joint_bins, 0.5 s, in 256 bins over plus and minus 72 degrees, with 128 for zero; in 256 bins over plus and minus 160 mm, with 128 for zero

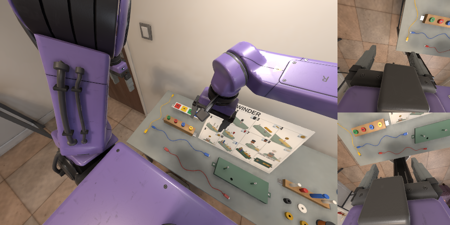R joints 130 16 79 105 98 98 -127, 358 32 365, 0 0 -100, 0 -100 0, 94. L joints 157 -13 -49 117 49 -71 -41, 361 463 327, 0 0 -100, 0 -100 0, 94. Torso joints 787. Base. Camera 111 38 712, 48 30 -82, 53 -85 0

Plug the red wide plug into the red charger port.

128 128 128 128 128 128 128 255 114 128 143 128 116 117 143 255 129 128 128 128
